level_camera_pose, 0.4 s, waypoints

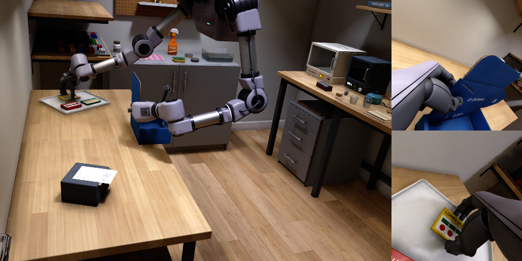R -593 639 1748, 5 100 7, -79 0 61, 53, tips 15 14 124, 24 82 125, 5 82 125, -12 42 56, -28 40 51. L -175 514 1352, -20 36 91, 97 -7 24, 2, tips 14 -41 123, 21 -58 124, 5 -58 124, -12 -43 56, -28 -40 50. Base. Camera 1485, 4 40 92, 99 -11 0
R352660687505600507421500561053t500500500i500500500m500500500r500500500l500500500 L456628588480536591597493524002t500500500i500500500m500500500r500500500l500500500 B500500500

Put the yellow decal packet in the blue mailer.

R352647687505600507421500561038t500510499i499495499m500494499 L456629588480537591597493524000t503478490i499511496m500514492
